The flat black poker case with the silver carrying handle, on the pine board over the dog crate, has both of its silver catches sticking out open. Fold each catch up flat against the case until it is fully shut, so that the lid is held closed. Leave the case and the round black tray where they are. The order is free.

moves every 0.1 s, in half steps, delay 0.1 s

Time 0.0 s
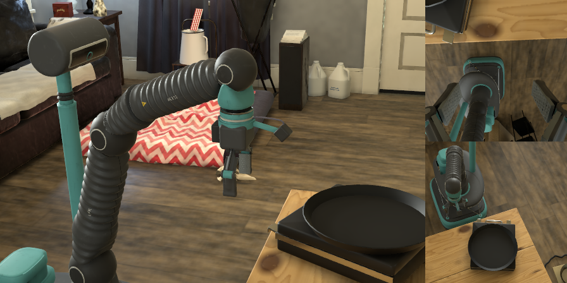C522 R508636523500600500468500405096e440626572

hold
R504504505494494499500
R507512512488486497500
R511518522478478494500
R514524529469470491500
R517530537462462488500
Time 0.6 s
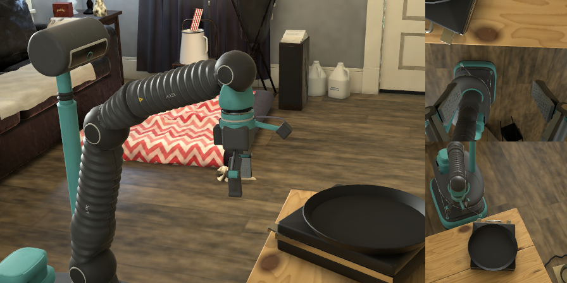C522 R510640527505599485483486402096e432623580

R521532542456458487500
R522532543455456486500
R523532545455456486500
R523534545455456486500
R523534545456454487500
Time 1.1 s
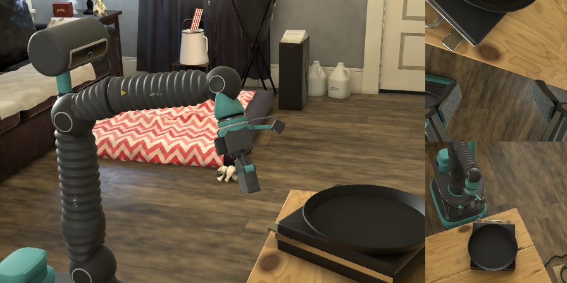C522 R516649538527584454516449416096e410621592

R523534545456454487500
R526536543456456487500
R526536538458458486500
R524534532462460488500
R520528527469466491500
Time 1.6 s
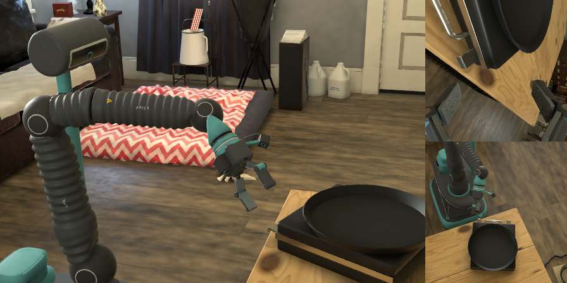C522 R523658548556559442535419452096e394623593

R515522521477474492500
R509514513486484495500
hold
hold
R502502499
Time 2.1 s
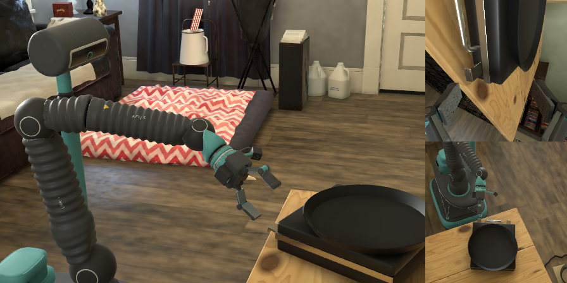C522 R525662551565550443538413467096e391623593

R510518493
R518532487
R525536480
R528530477
R526518478
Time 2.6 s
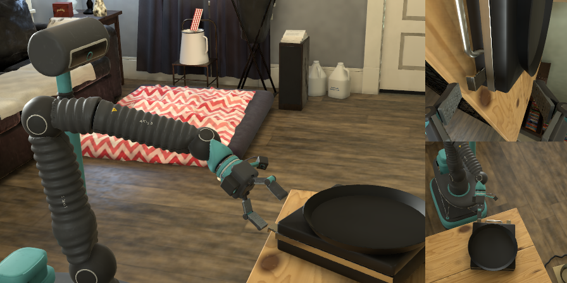C522 R530668548565550443538414467096e398622593

R521506482
R513488488
R507474492
R507466492
R512468489
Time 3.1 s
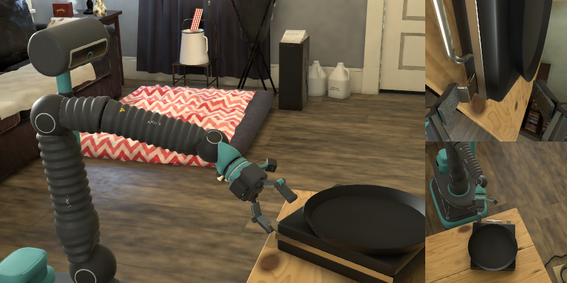C522 R533665544565550443538414467096e401621593

R517476485
R518484484
R515492487
R512496489
hold
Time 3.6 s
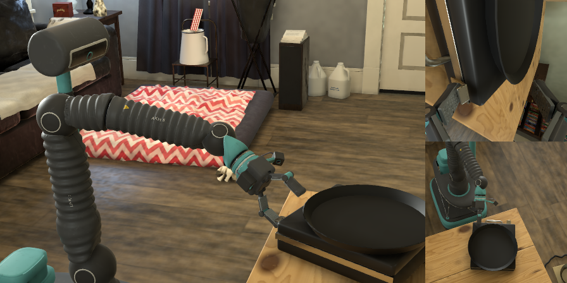C522 R537661541565550443538414467096e405621592

hold
hold
R490500517
R481500539
R488498565
R506502582
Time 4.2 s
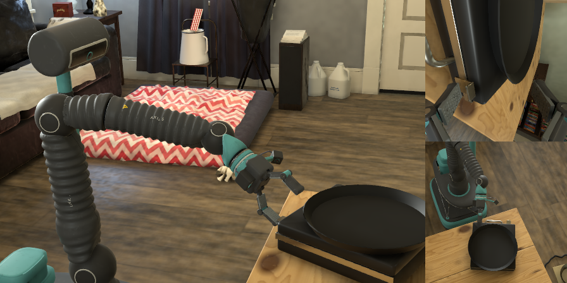C522 R535661546565550443537413467096e402621592

R523504589
R537506587500500500500
R549508583
R555508579
R560512575
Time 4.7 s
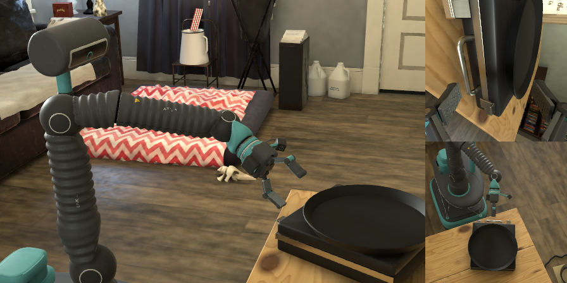C522 R543662569565550442537413467096e413621590

R561514570
R552512554
R537510537
R521506519
hold
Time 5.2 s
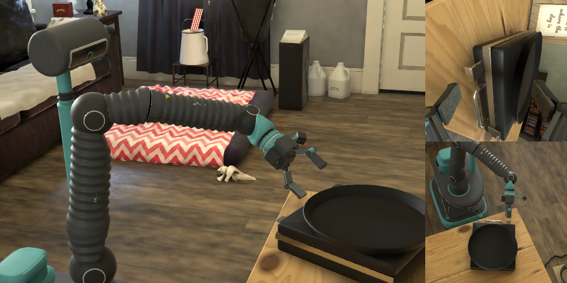C522 R556665583565550443538413467096e427621594

hold
hold
hold
R512514489
R523528478
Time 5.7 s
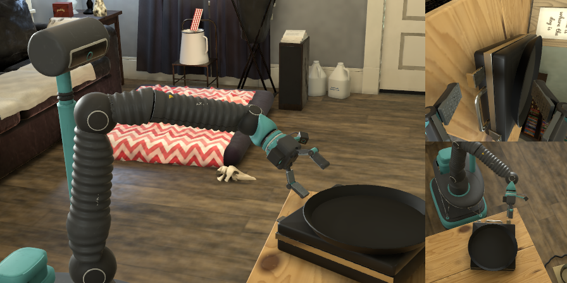C522 R558666583565550443537413467096e427622594

R528524474
R525506480
R513488488
R507476492
R507466492
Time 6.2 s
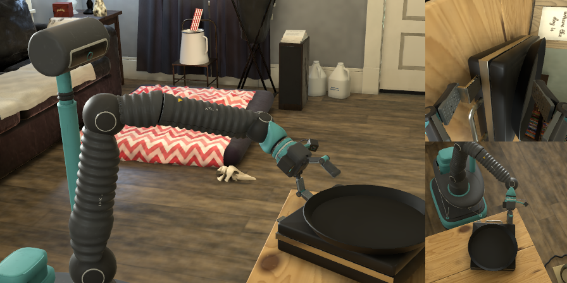C522 R563667579565550443538413467096e431622594

R512470489
R517474485
R518484484
R515490487
R512496489
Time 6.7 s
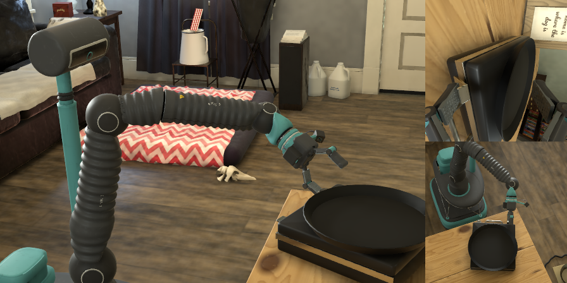C522 R567661575565550443538414467096e434623594

hold
R502500499
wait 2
R483496515
R465492530
R447478546
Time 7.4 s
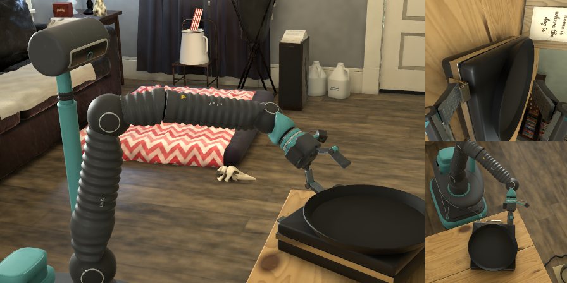C522 R565661577565550443538413467096e431622594

R439468555
R435454557
R439450552
R451454541
R467464529
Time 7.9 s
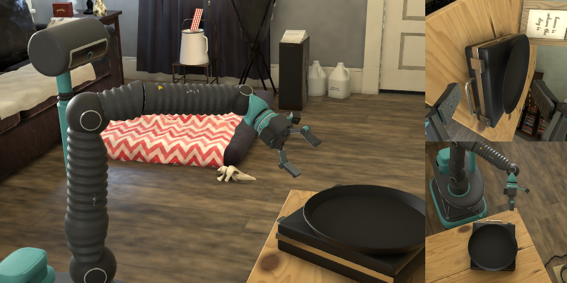C522 R549650590565550443537413467096e419621592

R485480516
hold
hold
hold
hold
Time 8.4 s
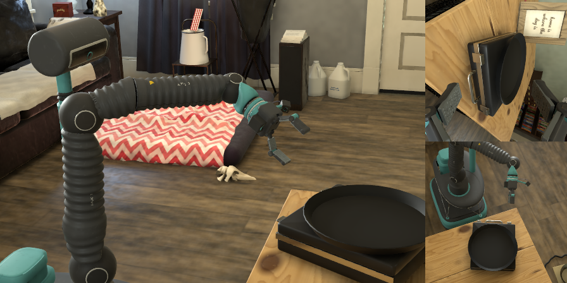C522 R546647593565550443537413467096e418621592

hold
hold
hold
hold
hold
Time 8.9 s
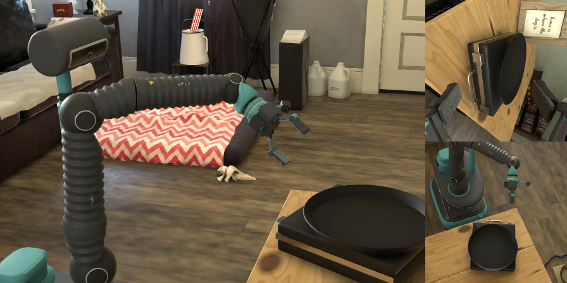C522 R546647593565550443537413467096e418621592

done
